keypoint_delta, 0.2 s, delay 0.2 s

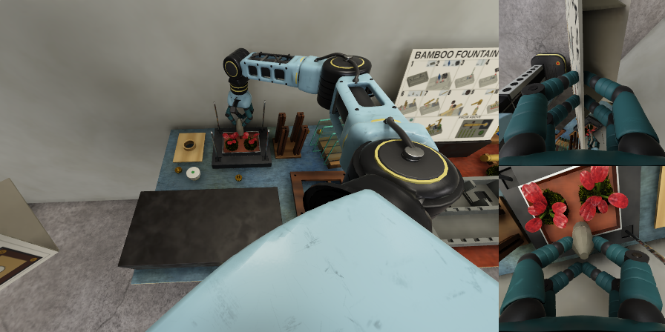R -33 515 556, 0 100 0, -98 0 22, 20, tips 19 -17 130, 19 19 131, -19 6 126, -19 -5 127. L -571 125 -50, 0 100 0, -65 0 76, 0, tips 19 4 130, 19 -10 129, -19 -9 130, -19 5 130. Base. Head -41 57. Camera 639, 0 84 55, 100 0 0

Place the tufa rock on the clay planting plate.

R503511498486501502515501496t500521491i499464479m500481488r500519488 L500499500501500500501500500t500493497i500514492m500517491r500484491 B500500500 E501500
